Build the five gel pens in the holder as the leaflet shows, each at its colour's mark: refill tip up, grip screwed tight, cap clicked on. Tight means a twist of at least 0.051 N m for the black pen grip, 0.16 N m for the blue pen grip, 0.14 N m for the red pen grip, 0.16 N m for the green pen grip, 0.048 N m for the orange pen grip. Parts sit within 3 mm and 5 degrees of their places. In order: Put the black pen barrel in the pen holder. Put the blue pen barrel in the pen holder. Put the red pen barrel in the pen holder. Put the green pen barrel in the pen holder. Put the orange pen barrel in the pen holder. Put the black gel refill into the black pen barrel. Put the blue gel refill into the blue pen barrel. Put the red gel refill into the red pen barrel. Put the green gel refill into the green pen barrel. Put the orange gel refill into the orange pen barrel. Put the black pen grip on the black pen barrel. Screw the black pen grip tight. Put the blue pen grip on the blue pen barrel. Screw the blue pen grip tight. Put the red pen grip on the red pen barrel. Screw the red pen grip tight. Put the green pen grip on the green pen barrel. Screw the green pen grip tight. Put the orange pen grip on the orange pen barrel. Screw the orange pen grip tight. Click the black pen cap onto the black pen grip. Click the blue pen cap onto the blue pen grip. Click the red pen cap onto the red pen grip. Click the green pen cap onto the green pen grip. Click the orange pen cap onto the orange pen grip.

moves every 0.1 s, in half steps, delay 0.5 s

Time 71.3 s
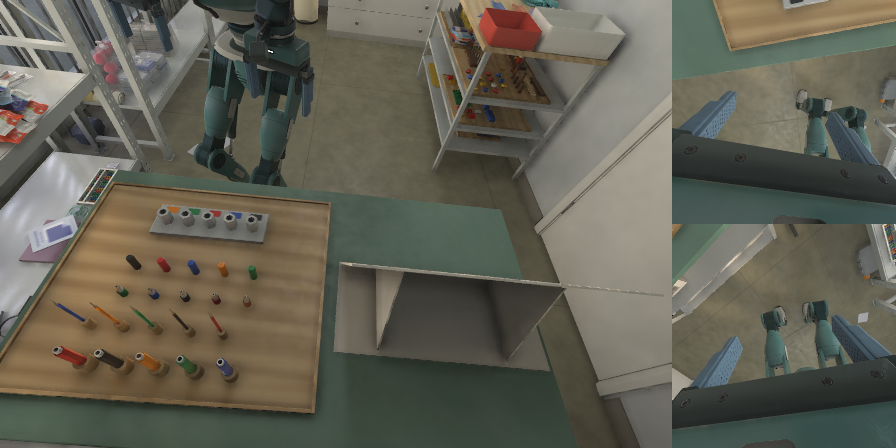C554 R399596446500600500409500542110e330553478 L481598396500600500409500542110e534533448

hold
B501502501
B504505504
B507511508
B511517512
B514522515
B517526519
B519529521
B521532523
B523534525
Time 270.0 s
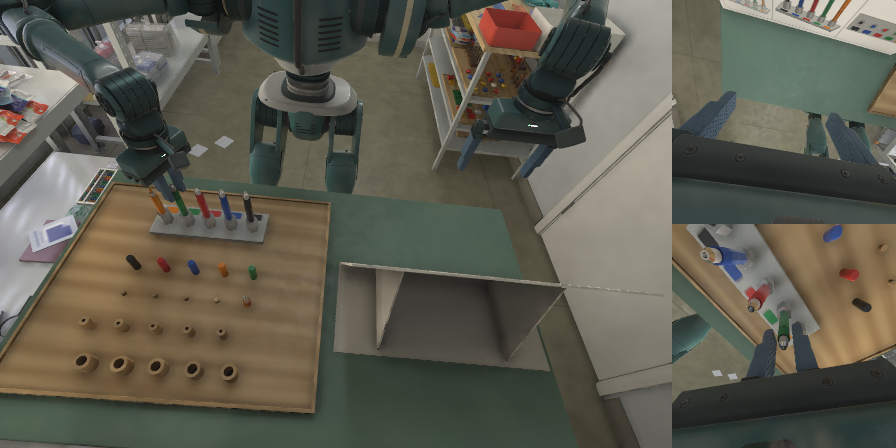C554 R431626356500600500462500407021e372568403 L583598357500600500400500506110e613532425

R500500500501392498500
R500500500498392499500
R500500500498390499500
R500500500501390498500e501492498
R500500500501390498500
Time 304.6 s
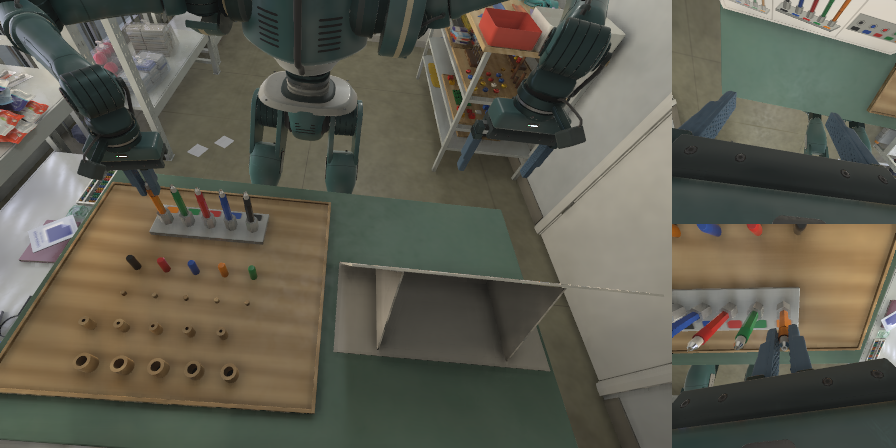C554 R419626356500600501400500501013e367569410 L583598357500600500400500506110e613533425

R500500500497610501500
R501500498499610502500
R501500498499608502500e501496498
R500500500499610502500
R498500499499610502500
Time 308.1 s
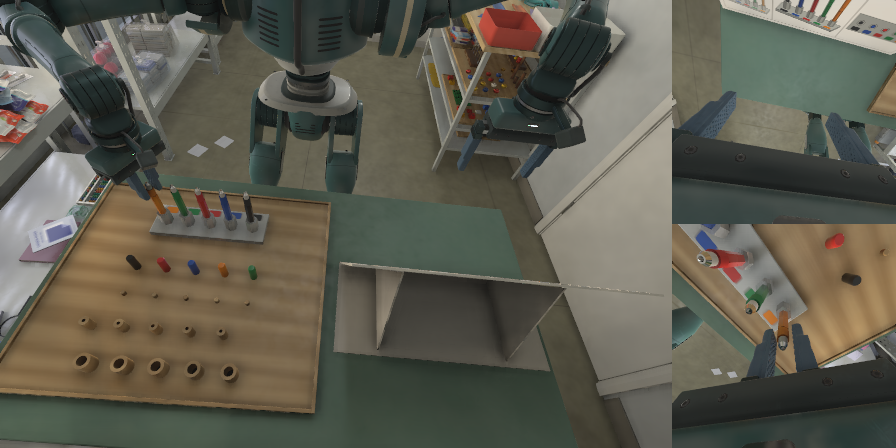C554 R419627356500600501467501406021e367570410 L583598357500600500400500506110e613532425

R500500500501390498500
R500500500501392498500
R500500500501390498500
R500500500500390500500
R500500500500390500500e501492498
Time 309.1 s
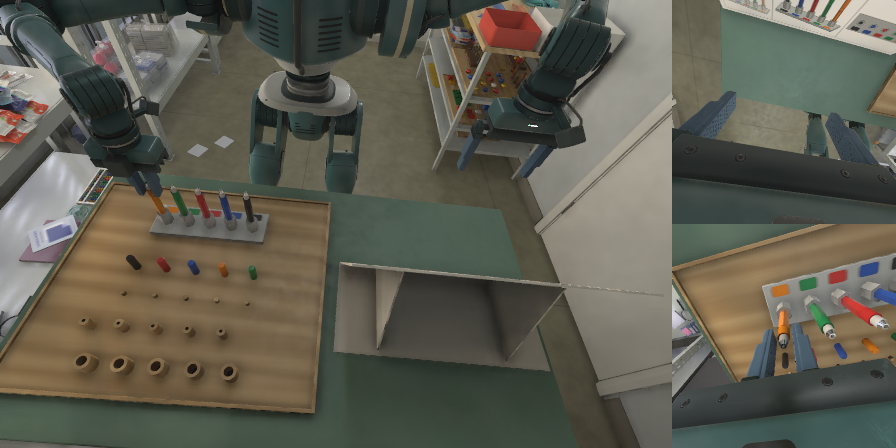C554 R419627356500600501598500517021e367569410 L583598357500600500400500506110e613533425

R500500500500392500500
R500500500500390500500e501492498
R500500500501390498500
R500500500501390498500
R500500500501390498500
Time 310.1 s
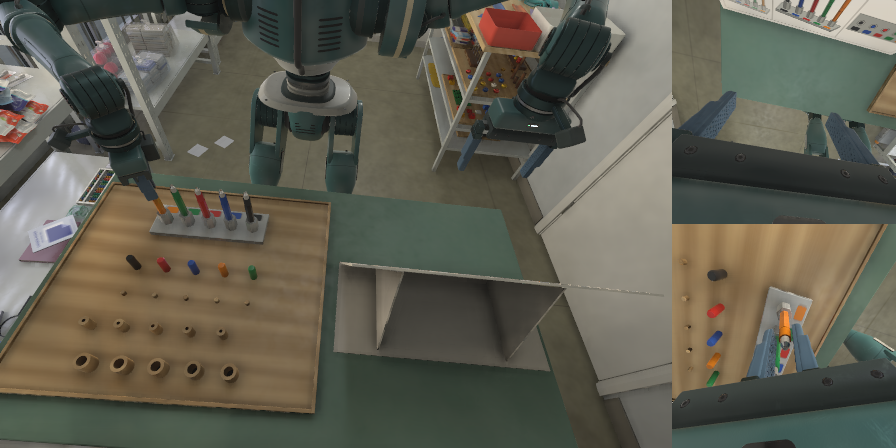C554 R419627356500600501436500577021e367569410 L583598357500600500400500506110e613533425

R500500500500436500500
hold
hold
hold
R500500500500500500479
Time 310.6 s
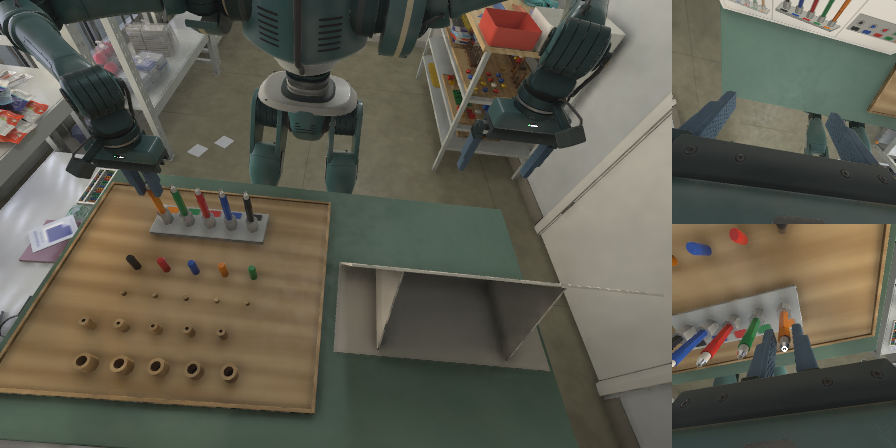C554 R419627356500600500402500480021e367568410 L583598357500600500400500506110e613532425

hold
hold
hold
hold
hold
R500500500500524500500
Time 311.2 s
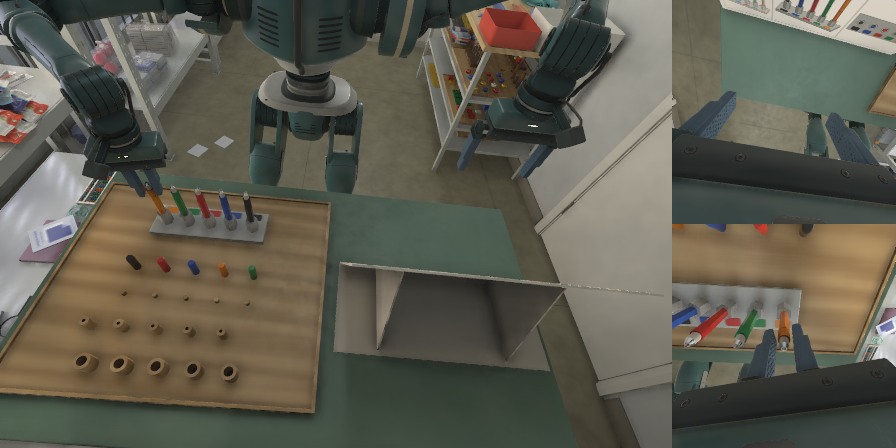C554 R419627356500600500403500476014e367568410 L583598357500600500400500506110e613532425

R500500500500568500500
R500500500500598500500
R500500500500608500500
R500500500500608500500e500498500
R500500500499608502500
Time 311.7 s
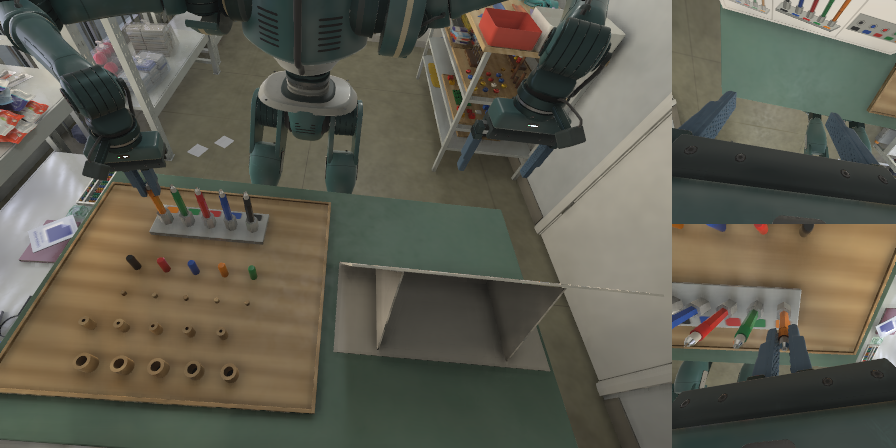C554 R419627356500600500401500483013e367568410 L583598357500600500400500506110e613532425

R500500500499610502500
R502500501499608502500
R500500500499608502500e501496498
R500500500500608500500
R500500500498608499500
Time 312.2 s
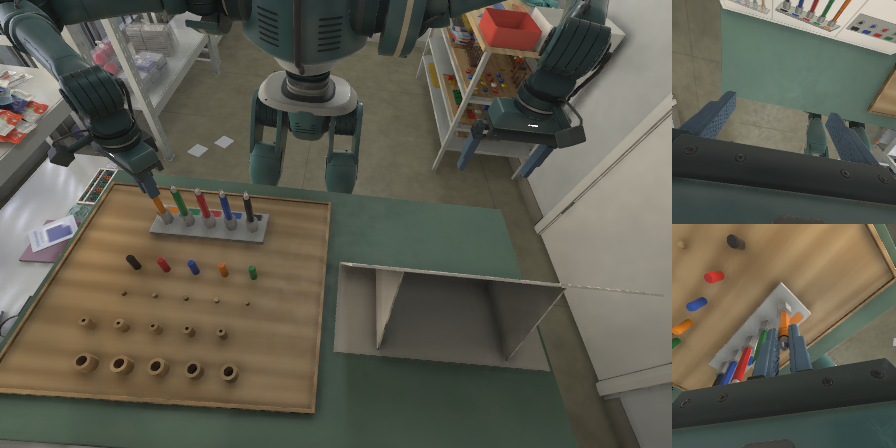C554 R419627356500600501432499574013e367569410 L583598357500600500400500506110e613532425

R500500500499608502500
R501500498499608502500
R501500498499608502500
R500500500499608502500e501494498
R500500500499608502500
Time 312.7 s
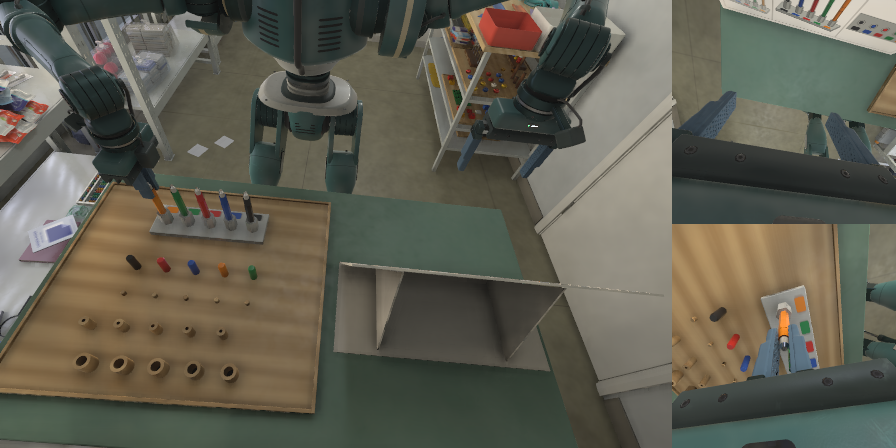C554 R419627356500600501528499596013e367569410 L583598357500600500400500506110e613533425

R500500500499610502500
R498500499499608502500
R498500499499610502500
R498500499499610502500
R500502500499608502500
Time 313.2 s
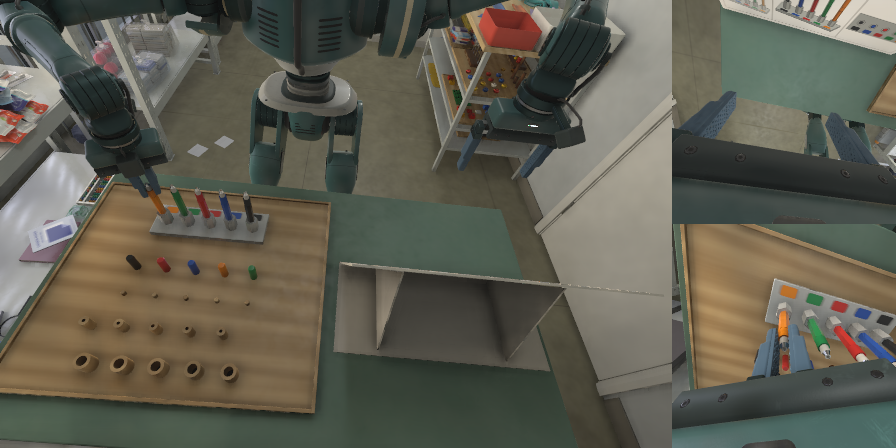C554 R419627356500600501597499525013e367569410 L583598357500600500400500506110e613533425

R500502500499606502500e500498500
R498500499501584503500
R498500499501542503500
hold
hold
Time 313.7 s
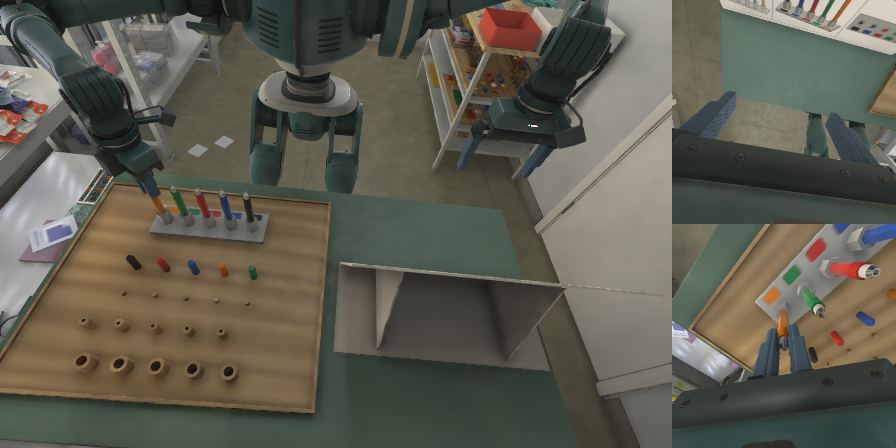C554 R419627356501600501571500430013e367570411 L583598357500600500400500506110e613533425

R500500500500498500515
R500500500500500500508
hold
hold
R500500500499492502500
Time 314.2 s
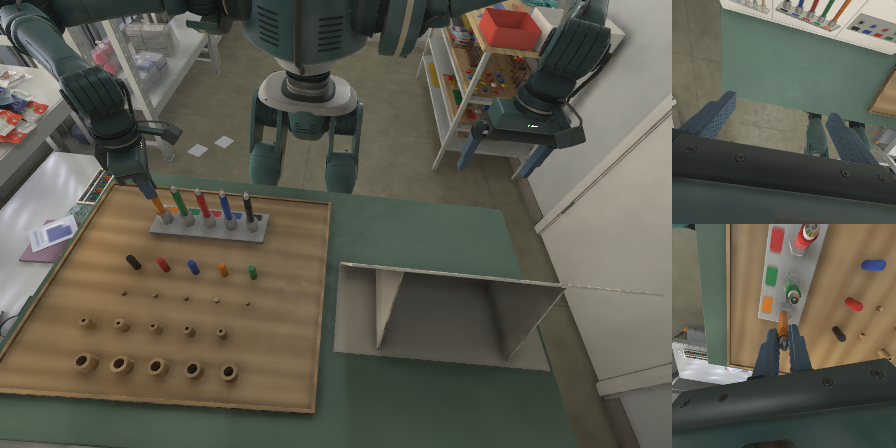C554 R419627356500600501539501408013e367570410 L583598357500600500400500506110e613532425

R500500500500456500500
R500500500501418498500
R500500500501400498500
R500500500500398500500e501494498
R500500500500396500500
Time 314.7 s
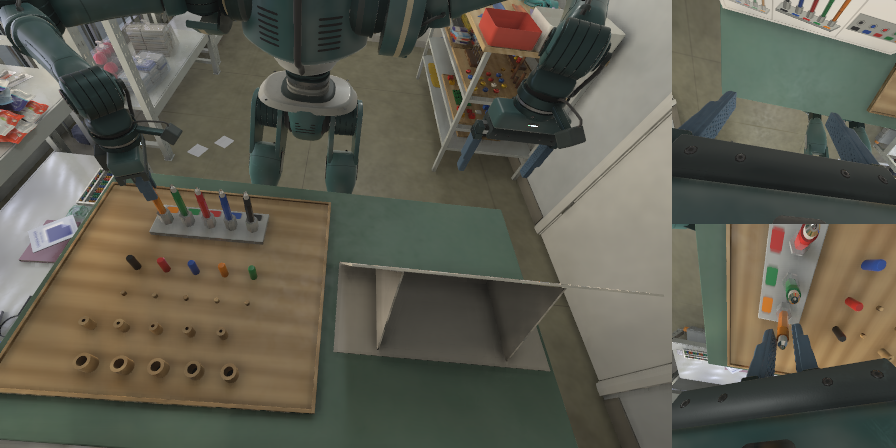C554 R419627356500600501545501411021e367570410 L583598357500600500400500506110e613532425

R500500500501398498500
R500500500501398498500
R500500500501398498500
R500500500500400500500e501492498
R500500500500398500500
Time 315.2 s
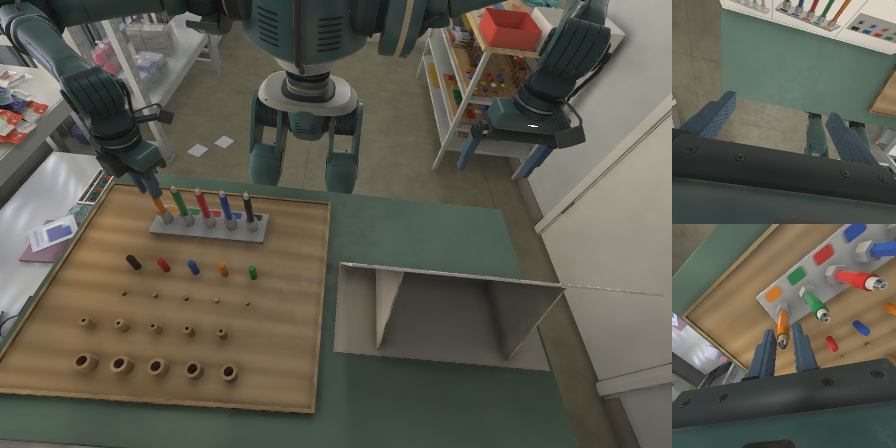C554 R419627356500600501597500475021e367569410 L583598357500600500400500506110e613533425

R500500500501396498500
R500500500501398498500
R500500500501398498500
R500500500501398498500
R500500500501398498500
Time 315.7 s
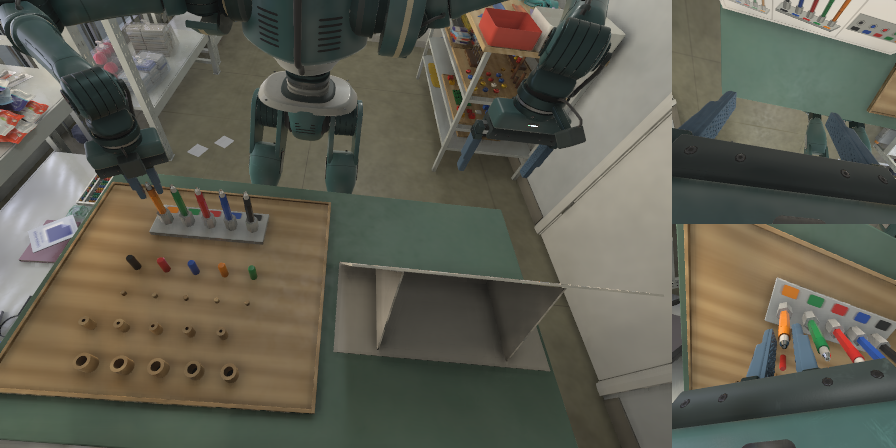C554 R419627356500600501569500573021e367569410 L583598357500600500400500506110e613533425

R500500500501398498500e501492498
R500500500500398500500
R500500500500406500500
R500500500501442498500
R500500500500478500500
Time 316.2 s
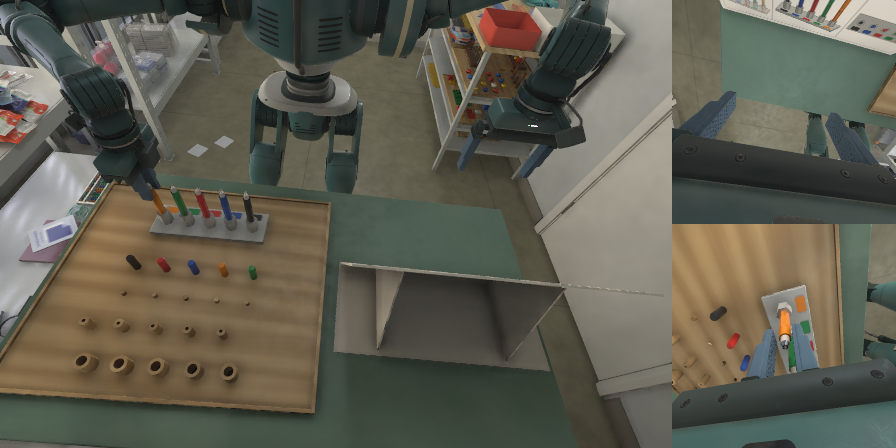C554 R419627356500600501488499599021e367570410 L583598357500600500400500506110e613533425

R500500500500496500500
hold
hold
R500500500500502500479
hold
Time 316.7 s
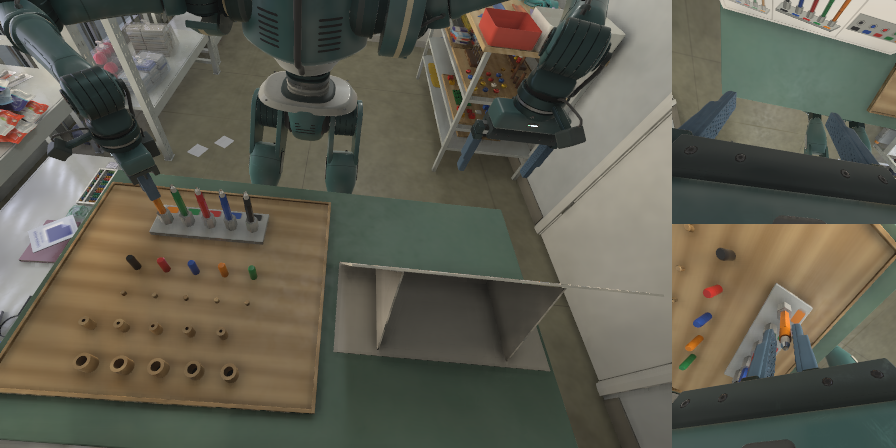C554 R419627356500600501430500571021e367569410 L583598357500600500400500506110e613533425

hold
hold
hold
hold
R500500500500506500500
R500500500500542500500
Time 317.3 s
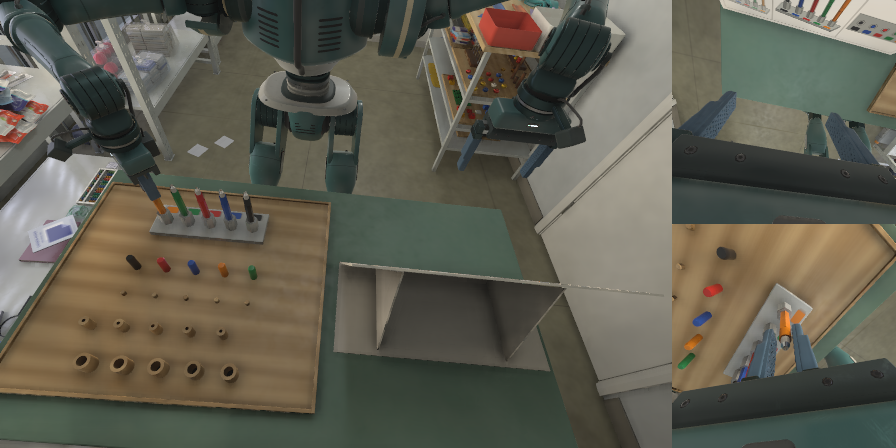C554 R419627356500600501430500571021e367569410 L583598357500600500400500506110e613533425

R500500500499580502500
R500500500499598502500
R500500500500600500500
R500500500500600500500e500498500
R500500500499600502500
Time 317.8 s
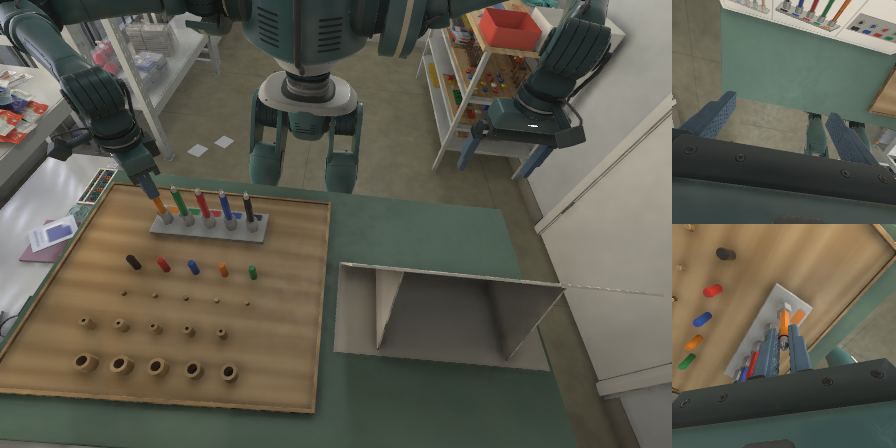C554 R419627356500600501434500576012e367569410 L583598357500600500400500506110e613533425

R500500500499600502500
R500500500499598502500
R500500500499600502500
R500500500499600502500e501494498
R500500500499600502500
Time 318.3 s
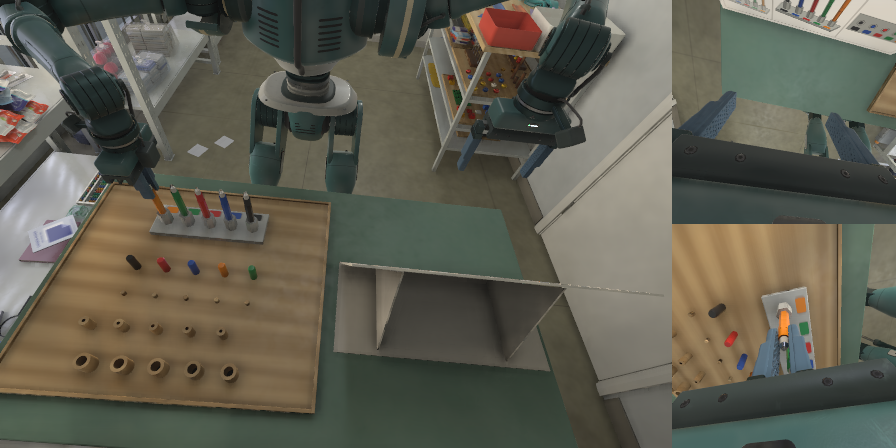C554 R419627356500600501521499598012e367569410 L583598357500600500400500506110e613532425

R500500500499600502500
R500500500499600502500
R500502500499600502500
R498502499499600502500
R498500499499598502500e500498500
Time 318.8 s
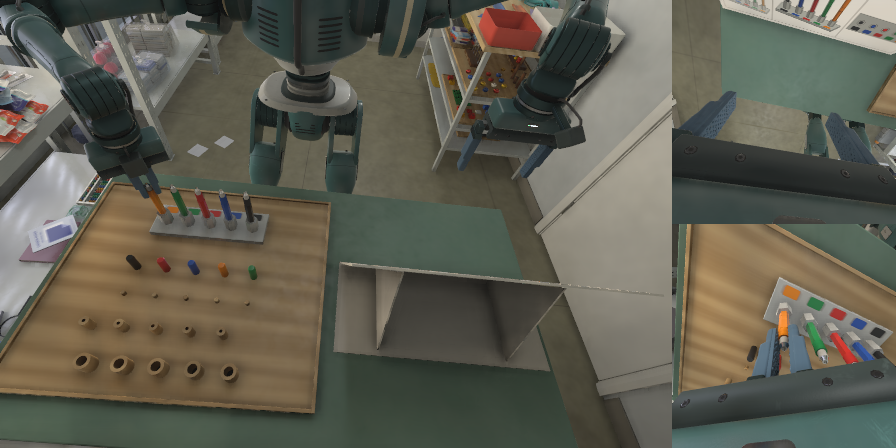C554 R419627356500600501592500540012e367569410 L583598357500600500400500506110e613533425

R498500499499590502500
R498500499499578502500
R498500499499562502500
R498500499500548500500
R498500499500528500500
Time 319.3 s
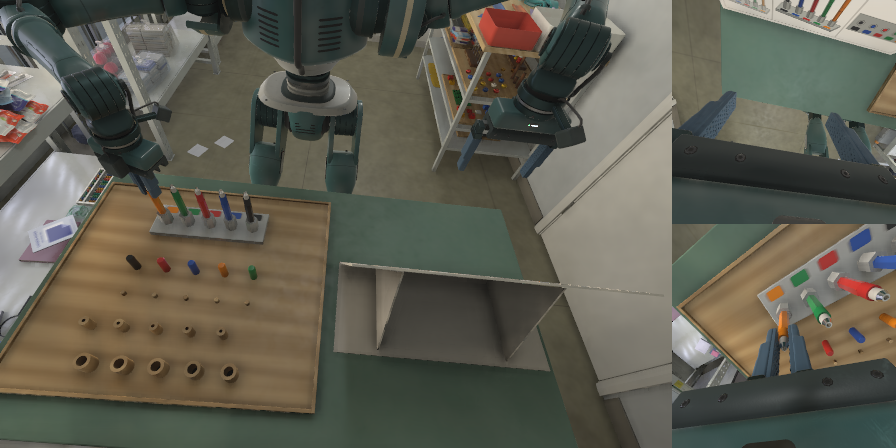C554 R419627356500600501586501449012e367570410 L583598357500600500400500506110e613532425

R498500499500512500500
hold
hold
hold
R500500500500454500500
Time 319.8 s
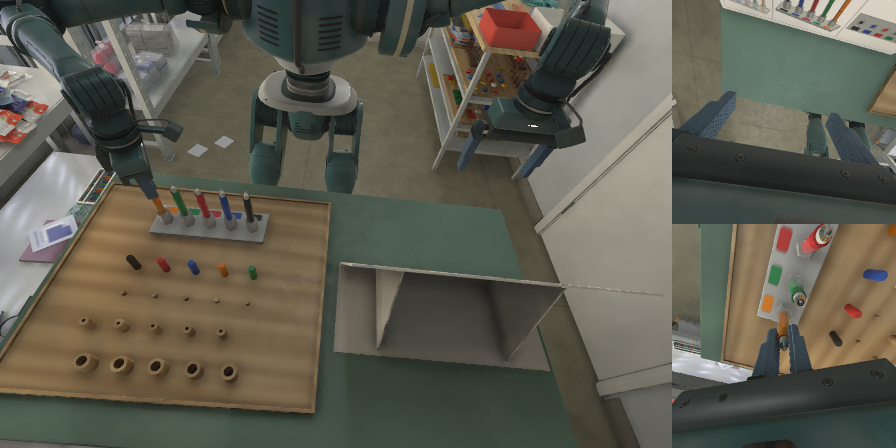C554 R419627356501600501542501409013e367570410 L583598357500600500400500506110e613532425

R500500500500416500500e501496498
R501500498500438500500
R501500498500478500514
R500500500500496500509
hold
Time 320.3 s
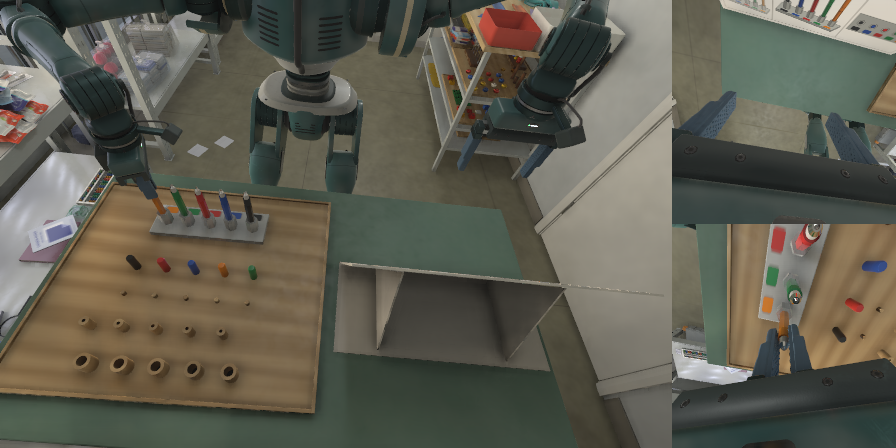C554 R419627356501600501552500415013e367570411 L583598357500600500400500506110e613532425

hold
R500500500500494500500
R500494500500458500500
R500486500500420500500
R500474500501402498500
